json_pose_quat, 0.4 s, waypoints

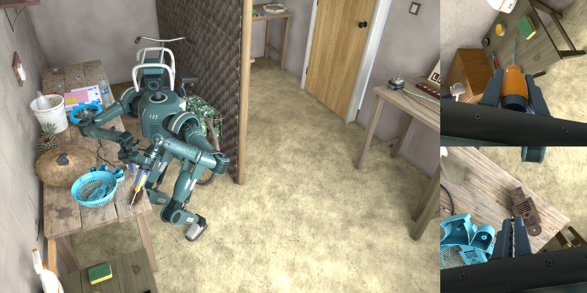R 319 76 148, 0 1 -100, -36 93 0, 5. L 446 333 307, 71 12 -69, -68 -14 -72, 30. Base. Camera 1021 1305 1349, -59 -52 -62, -65 76 -1
{"right": {"position": [0.319, 0.076, 0.148], "rotation": [0.001, -0.184, 0.983, 0.003], "gripper": 0.005}, "left": {"position": [0.446, 0.333, 0.307], "rotation": [0.297, -0.709, 0.586, -0.255], "gripper": 0.030}, "base": [0.000, 0.000, 0.000]}

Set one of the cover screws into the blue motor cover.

{"right": {"position": [0.438, -0.022, 0.150], "rotation": [0.000, -0.184, 0.983, 0.002]}, "left": {"position": [0.446, 0.332, 0.308], "gripper": 0.000}}
